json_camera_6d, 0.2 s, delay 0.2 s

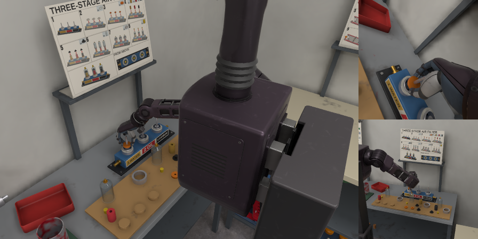R -217 97 1160, -2 82 58, -98 -12 15, 26, tips 13 19 105, 20 58 105, 5 56 105, -9 36 47, -18 35 43. Base. Camera 852, 2 -82 -58
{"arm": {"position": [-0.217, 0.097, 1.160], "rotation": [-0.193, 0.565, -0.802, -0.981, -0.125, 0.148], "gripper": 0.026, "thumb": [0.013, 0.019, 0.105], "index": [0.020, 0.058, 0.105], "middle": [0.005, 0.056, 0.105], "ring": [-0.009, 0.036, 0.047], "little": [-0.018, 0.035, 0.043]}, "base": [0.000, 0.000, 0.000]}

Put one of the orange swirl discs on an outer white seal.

{"arm": {"position": [-0.218, 0.104, 1.165], "rotation": [-0.193, 0.566, -0.802, -0.981, -0.125, 0.148], "gripper": 0.033, "thumb": [0.012, 0.014, 0.105], "index": [0.020, 0.062, 0.106], "middle": [0.005, 0.061, 0.106], "ring": [-0.009, 0.036, 0.047], "little": [-0.018, 0.034, 0.043]}, "base": [0.000, 0.000, 0.000]}
